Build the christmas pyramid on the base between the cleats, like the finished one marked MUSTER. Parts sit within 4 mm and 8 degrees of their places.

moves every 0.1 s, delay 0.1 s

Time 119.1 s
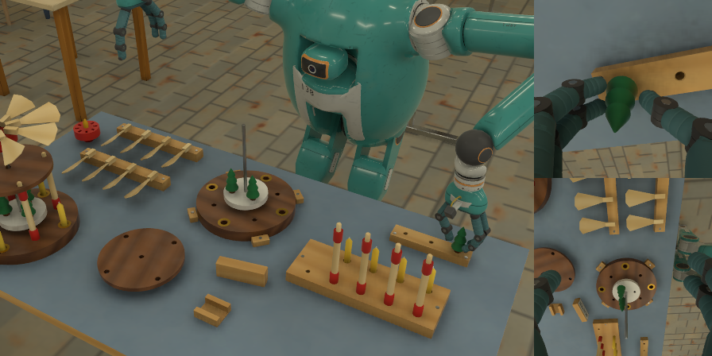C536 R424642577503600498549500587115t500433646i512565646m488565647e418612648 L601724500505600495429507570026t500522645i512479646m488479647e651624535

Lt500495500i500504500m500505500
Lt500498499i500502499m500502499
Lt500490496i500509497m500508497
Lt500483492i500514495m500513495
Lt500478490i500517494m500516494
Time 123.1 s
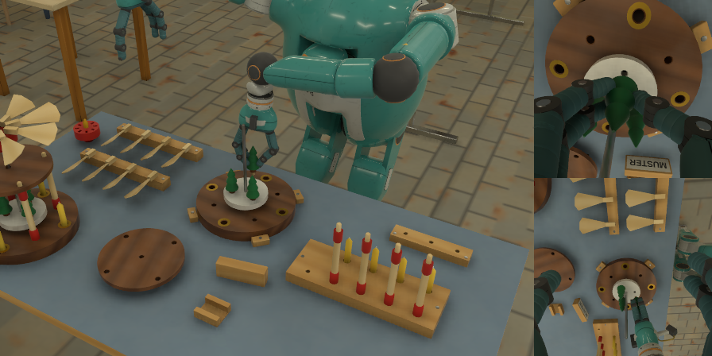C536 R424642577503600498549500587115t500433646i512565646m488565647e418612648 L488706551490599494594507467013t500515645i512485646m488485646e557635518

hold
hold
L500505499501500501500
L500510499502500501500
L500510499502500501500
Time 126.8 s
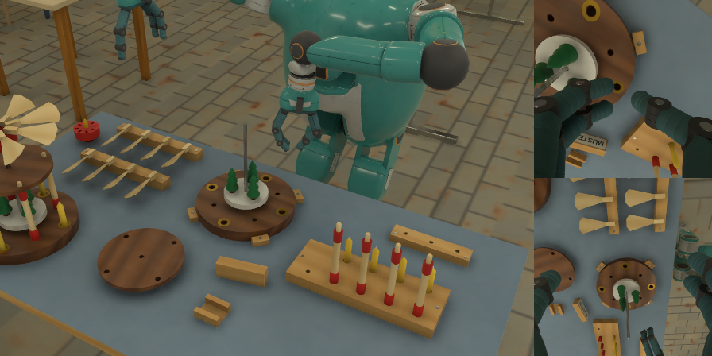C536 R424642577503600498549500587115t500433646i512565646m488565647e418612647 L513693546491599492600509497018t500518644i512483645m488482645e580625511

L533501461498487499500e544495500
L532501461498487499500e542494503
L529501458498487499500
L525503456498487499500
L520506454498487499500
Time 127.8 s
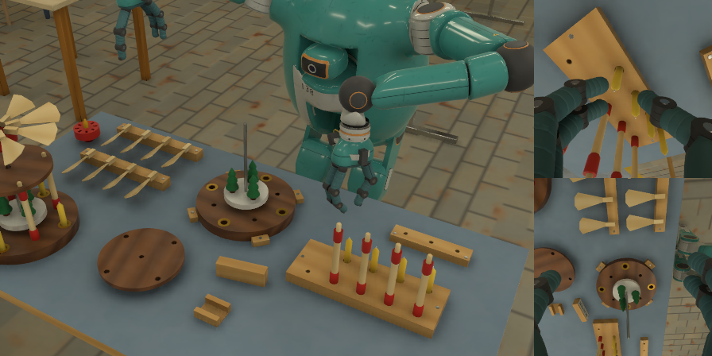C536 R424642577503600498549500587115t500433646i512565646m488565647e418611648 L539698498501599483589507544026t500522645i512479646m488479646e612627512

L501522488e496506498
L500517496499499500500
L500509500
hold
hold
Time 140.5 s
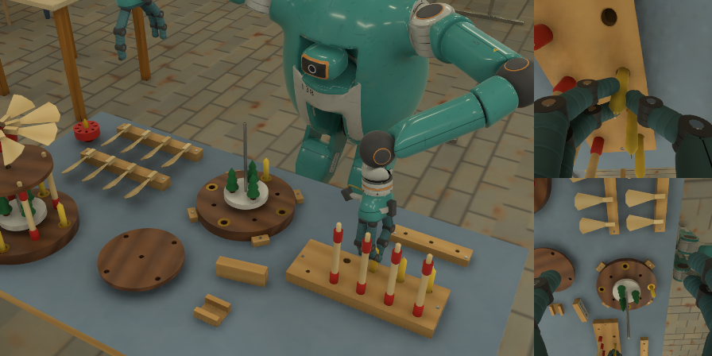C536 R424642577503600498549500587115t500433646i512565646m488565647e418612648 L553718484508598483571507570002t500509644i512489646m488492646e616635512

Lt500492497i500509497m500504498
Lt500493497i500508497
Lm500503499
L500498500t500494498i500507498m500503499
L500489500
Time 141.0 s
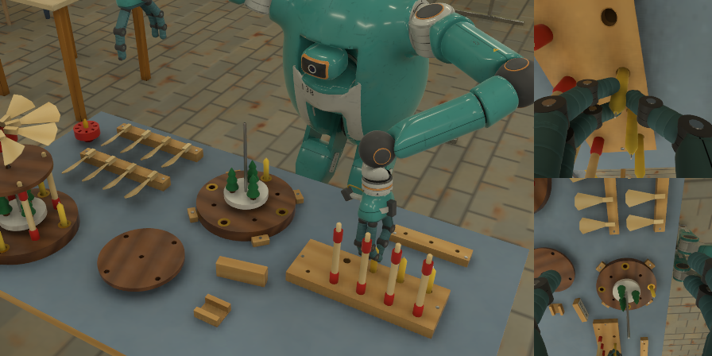C536 R424642577503600498549500587115t500433646i512565646m488565647e418612648 L553718484508598483571507570002t500510644i512489646m488492646e616635512

L499478502t500495498m500503499
L493476512500501500500i500506498m500502499
L486479523500503500500t500496498i500505498
L480482533500504500500t500497499i500504498m500501500e489490498
L476484540500505500500i500505498e484490497
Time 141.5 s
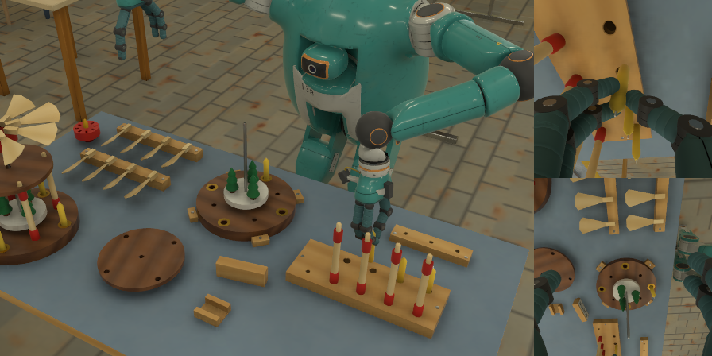C536 R424642577503600498549500587115t500433646i512565646m488565647e418612648 L550708489507598483572507569002t500510645i512489647m488492646e616631513

L474486543500506500500t500497499
L474485542500505500500m500501499
L474486544500505500500
L474486544501505500500t500497499
L474486543501506499500i500504498
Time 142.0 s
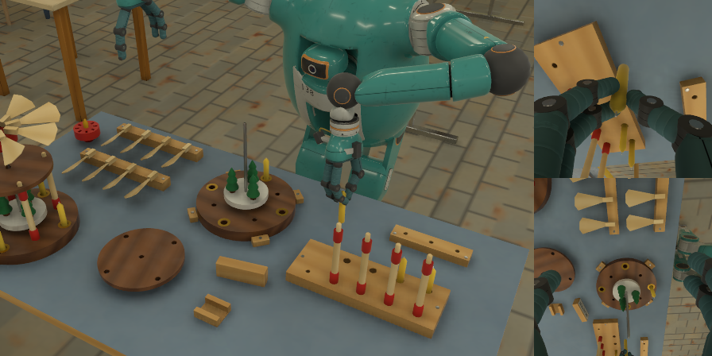C536 R424642577503600498549500587115t500433646i512565646m488565647e418612647 L536700512505598481579508561003t500510645i512489646m488492646e604627511

L474486542500506500500i500505498m500501500e463491500
L474486543500505500500t500496498
L475485543501505500500t500495498i500506498m500502500
L474485543501505500500
L474486542500506500500
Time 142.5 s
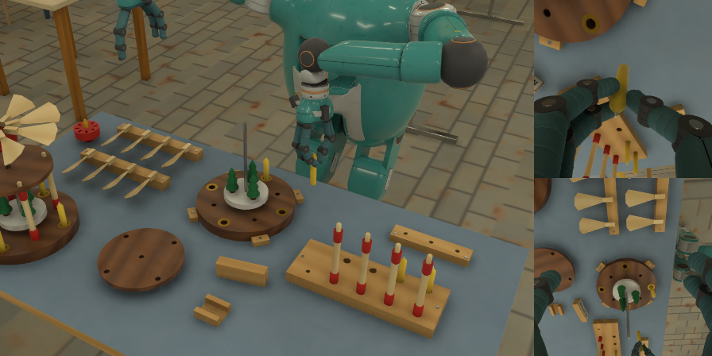C536 R424642577503600498549500587115t500433646i512565646m488565647e418612647 L521692536503598481585507552003t500510645i512489646m488491646e584623511

L472487542500506500500
L470489539500506500500t500496499i500505498m500501499e455491517
L463495533501506500500t500497499e456495519
L456502524501506500500
L453509512500506501500i500504499
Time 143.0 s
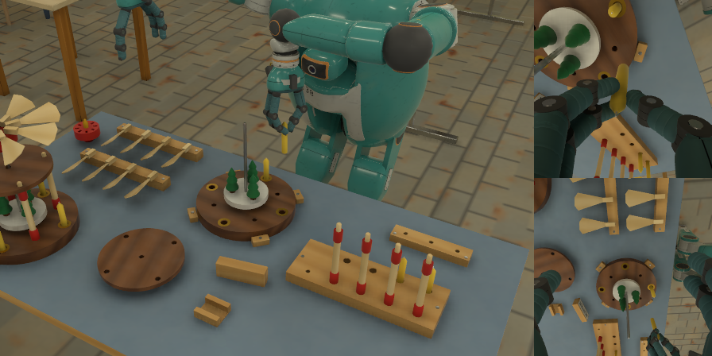C536 R424642577503600498549500587115t500433646i512565646m488565647e418612647 L504686558502598481590507543003t500510645i512489646m488492646e558619520

L452515502500507501500i500505498m500501500
L452518495500506501500t500496498
L452519492500506501500i500506498
L453520491500506501500
L456521491500505501500m500502499
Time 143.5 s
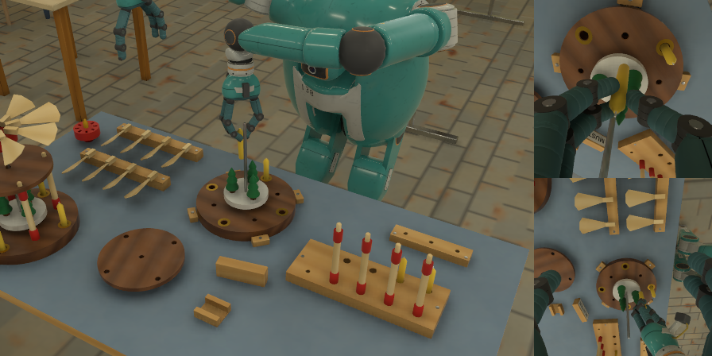C536 R424642577503600498549500587115t500433646i512565646m488565647e418612647 L478693559500598481594507532003t500510645i512489646m488491646e540627530

L466524493500504501500
L477527495
L489524497500501501500
L497518498t500495498i500506497
L500510499
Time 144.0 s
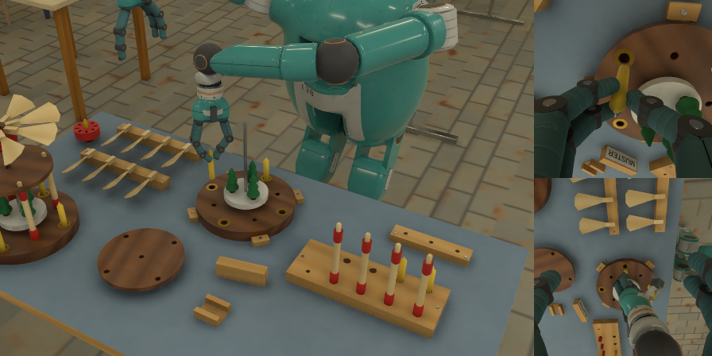C536 R424642577503600498549500587115t500433646i512565646m488565647e418612647 L462706556498598482596507527003t500510645i512489647m488492646e531636539

Lt500496499i500505498
Lt500495498
Li500505498m500503499
L500500500
L500505499505500502500m500502499
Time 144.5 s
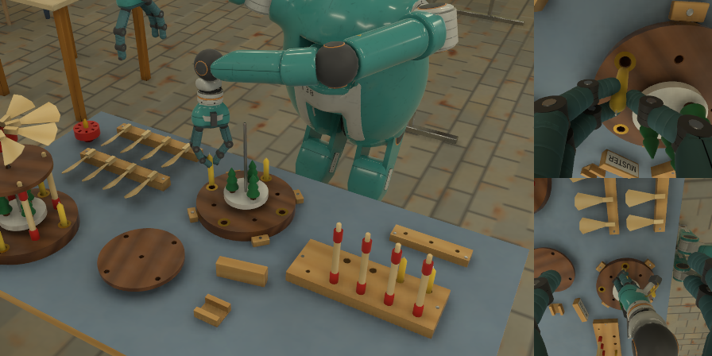C536 R424642577503600498549500587115t500433646i512565646m488565647e418612647 L462709556498598482596507526002t500510645i512490646m488491646e531638539

L500510499509500503500t500497499i500504499m500501500
L501510499507500502500
L501508500
L500509501
L500511500t500497499i500504499
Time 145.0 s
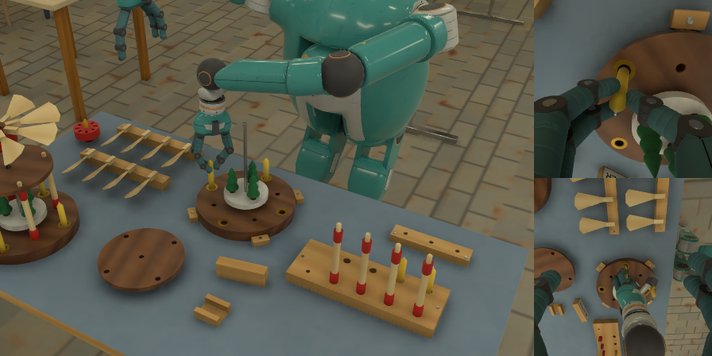C536 R424642577503600498549500587115t500433646i512565646m488565647e418612647 L462713556495599491596508527003t500510645i512489646m488491646e533641536

L500511499t500498499i500503499
L500510499m500501500
L500507500
hold
hold
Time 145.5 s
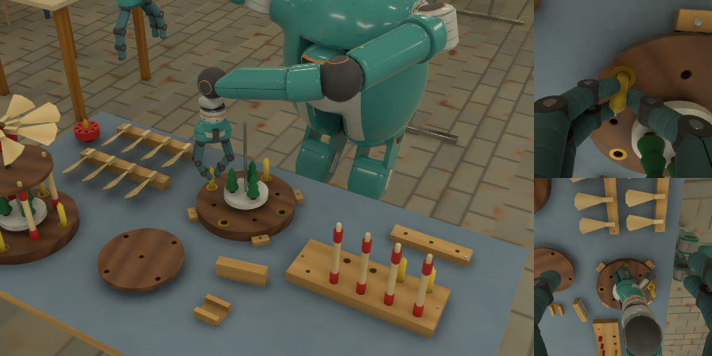C536 R424642577503600498549500587115t500433646i512565646m488565647e418612647 L462718556495599490596508527003t500511645i512490646m488491646e533644536

L500501500
Li500502499
Lt500499500i500501500
Lt500501500i500499500m500499500
Lt500502500i500498500m500497500
Lt500504500i500496500m500496500
Lt500505500i500495500m500495500
Lt500509500i500490500m500488500
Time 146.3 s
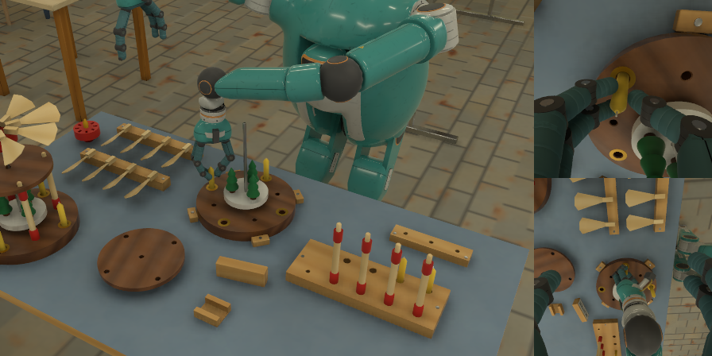C536 R424642577503600498549500587115t500433646i512565646m488565647e418612647 L462718556495599490596507527009t500514645i512487646m488489646e533644536

Li500493500m500491500
hold
hold
L500498500
L500486500
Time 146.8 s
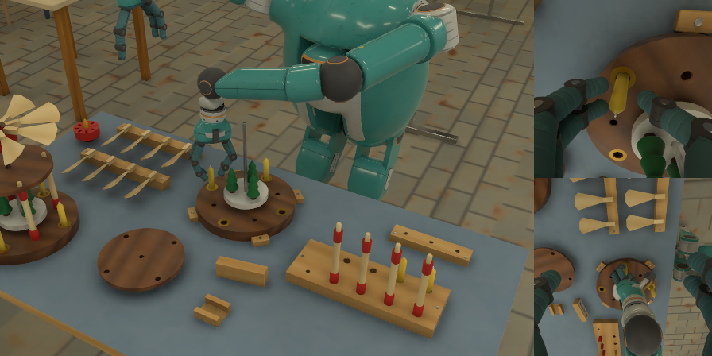C536 R424642577503600498549500587115t500433646i512565646m488565647e418612647 L462718556495599490596507527025t500522645i512479646m488479646e533644536

L502474500500499500500
L511469503500492499500
L523471508500482499500
L536478513499471499500
L546486516499463499500
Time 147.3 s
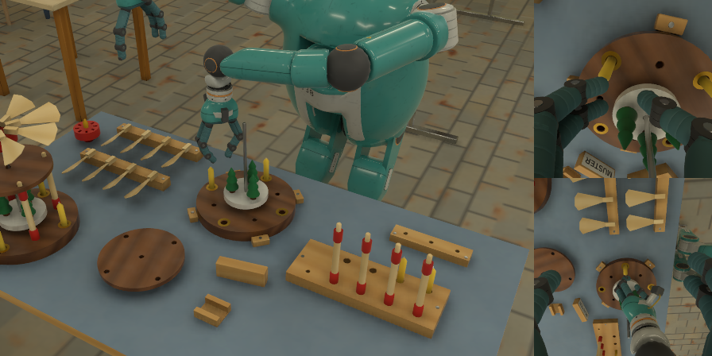C536 R424642577503600498549500587115t500433646i512565646m488565647e418612648 L469704558497599489589507545025t500522645i512479646m488479646e536637533

L549489517500459499500
L550490517500458498500
L551490517500459498500e518487488
L550490516500459498500
L550490514500458498500
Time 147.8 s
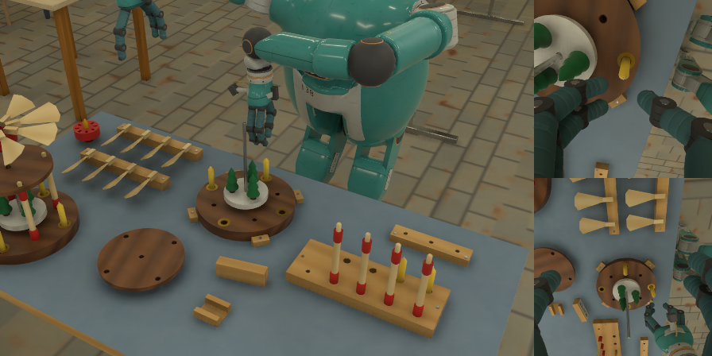C536 R424642577503600498549500587115t500433646i512565646m488565647e418612647 L496698568506599490534507594025t500522645i512479646m488479646e546630525

L550490509500456498500
L545493497501455498500
L540496484501455498500
L534499468501455499500e554495481
L529501457501457499500e560496484
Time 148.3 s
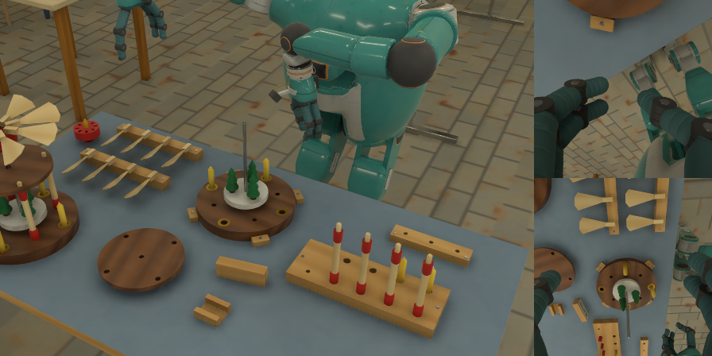C536 R424642577503600498549500587115t500433646i512565646m488565647e418612648 L521694566513599499453507588025t500522645i512479646m488479646e563626516

L525502453501458499500e560499489
L523502451501459499500e558500494
L523502449501459499500e556499499
L523503450501460499500
L523503450501460499500
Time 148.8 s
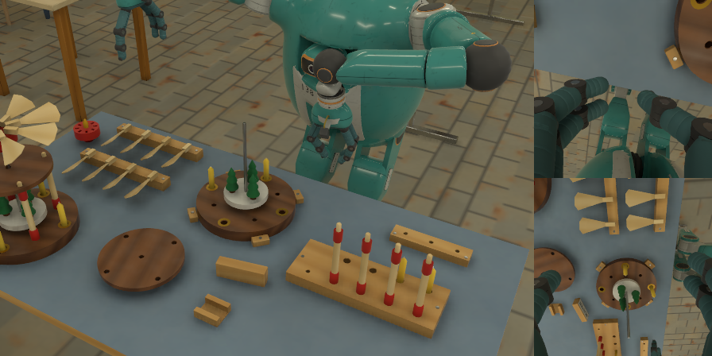C536 R424642577503600498549500587115t500433646i512565646m488565647e418612648 L535695539510599512404506527025t500522645i512479646m488479646e596625511

L524503451501460500500
L524502450500460500500
L523502450500460500500
L523503451500460500500e526496510
L523503451500460500500
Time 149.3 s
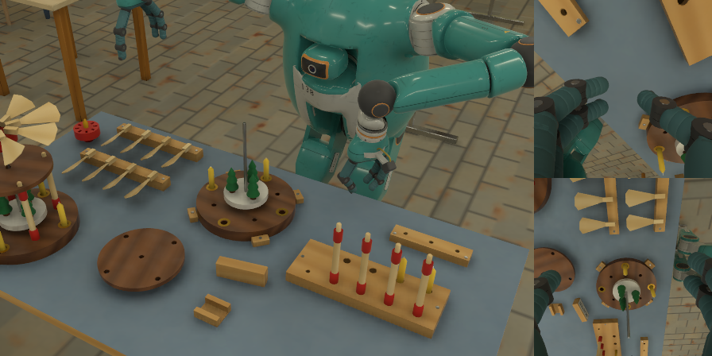C536 R424642577503600498549500587115t500433646i512565646m488565647e418612648 L548697512498599517412506452025t500522645i512479646m488479646e620625515

L524502451500460500500
L524503451500460500500
L523503452500460501500
L522504454500461501500
L519511462500469501500
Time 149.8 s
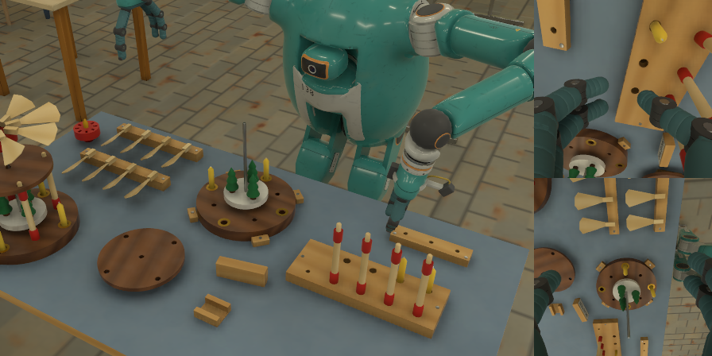C536 R424642577503600498549500587115t500433646i512565646m488565647e418612648 L561698485485598511471507405025t500522645i512479646m488479646e629625519

L514518472500477500500
L507520485500487500500
L502518495
L500511500
hold
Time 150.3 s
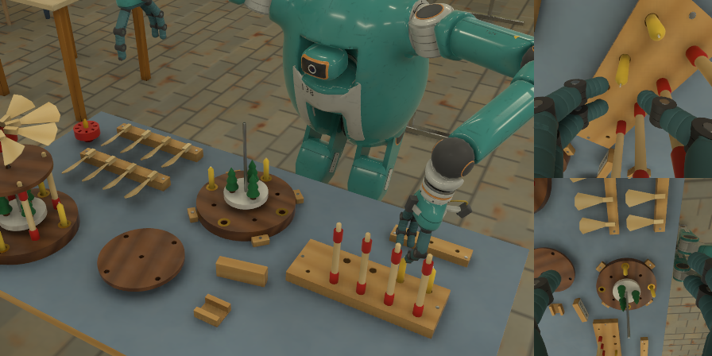C536 R424642577503600498549500587115t500433646i512565646m488565647e418612648 L566707475482598507500507400025t500522645i512479646m488479646e629629518

hold
hold
L499508500
L499515500500500499500
L499519500e495505497
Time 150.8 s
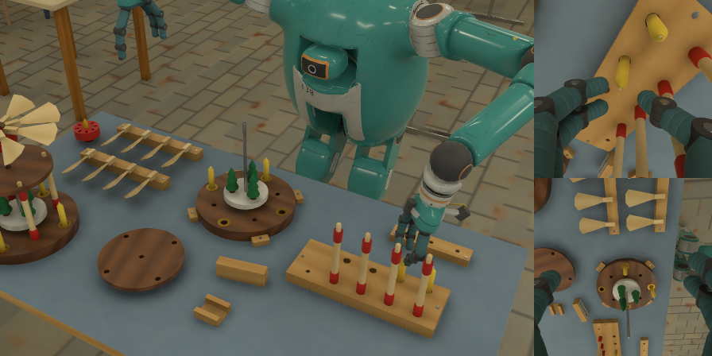C536 R424642577503600498549500587115t500433646i512565646m488565647e418612648 L566710475483598507499507400025t500522645i512479646m488479646e629629518

L499518500e496503498
L499515501
L500511500
L501506500
hold
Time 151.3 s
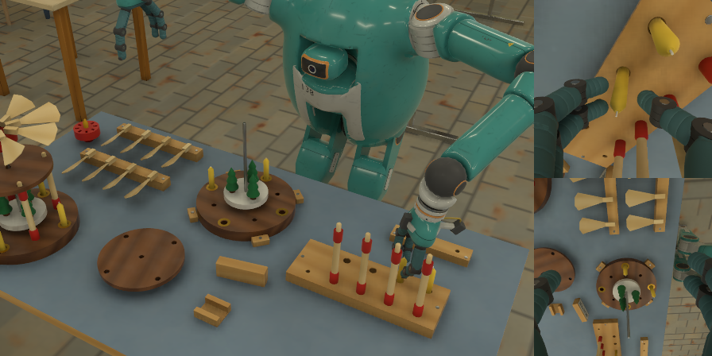C536 R424642577503600498549500587115t500433646i512565646m488565647e418612648 L565718475483598507499507400025t500522645i512479646m488479646e627632517

hold
Lt500497500i500504500m500504500
Lt500496500m500505500
Li500504500
Lt500496500i500505500m500505500
Lt500496500m500505500
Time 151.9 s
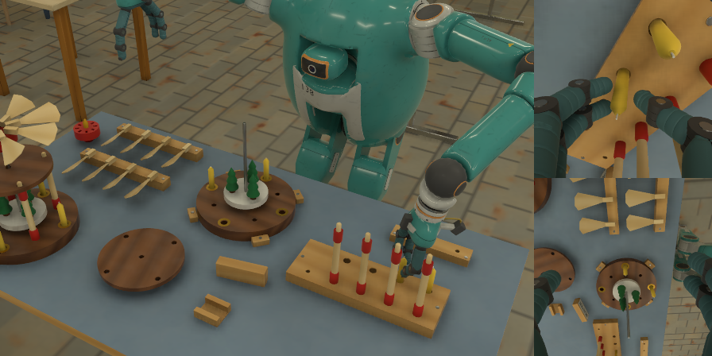C536 R424642577503600498549500587115t500433646i512565646m488565647e418612648 L565718475483598507499507400018t500518645i512483646m488483646e627632517

Lt500496500i500505500m500505500
Lt500496500i500505500m500505500
Lt500496500m500503500
Lt500495498i500504498m500504498
Lt500487494i500510495m500511495
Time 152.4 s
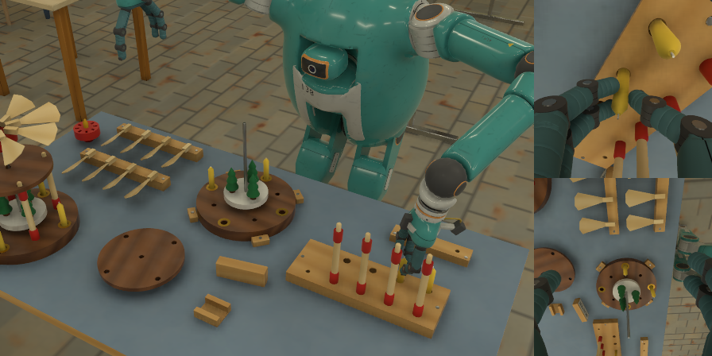C536 R424642577503600498549500587115t500433646i512565646m488565647e418612648 L565718475483598507499507400006t500513645i512489647m488489647e627632517

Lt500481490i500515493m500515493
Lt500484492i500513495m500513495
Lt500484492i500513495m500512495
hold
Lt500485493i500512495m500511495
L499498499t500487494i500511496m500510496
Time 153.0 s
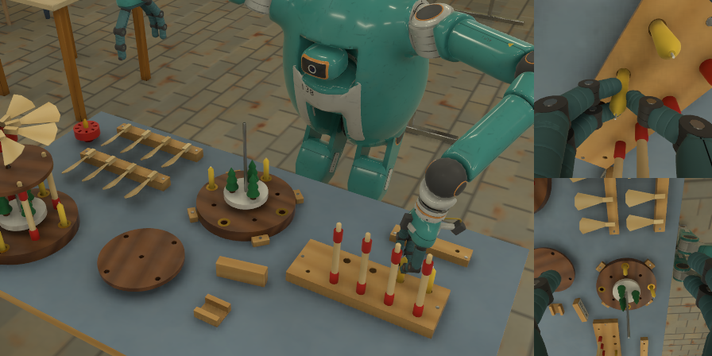C536 R424642577503600498549500587115t500433646i512565646m488565647e418612648 L566718475483598507499507400001t500510644i512491646m488493645e627632517

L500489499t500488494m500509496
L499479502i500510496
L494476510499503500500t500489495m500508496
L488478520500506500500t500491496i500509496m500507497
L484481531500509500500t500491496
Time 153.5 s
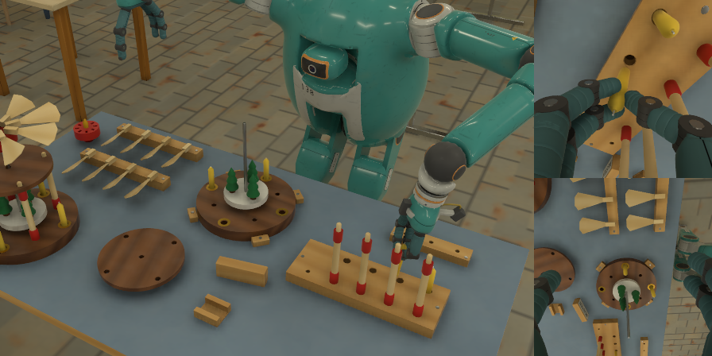C536 R424642577503600498549500587115t500433646i512565646m488565647e418612648 L564709478483598507496506400000t500508643i512490646m488495644e628629518

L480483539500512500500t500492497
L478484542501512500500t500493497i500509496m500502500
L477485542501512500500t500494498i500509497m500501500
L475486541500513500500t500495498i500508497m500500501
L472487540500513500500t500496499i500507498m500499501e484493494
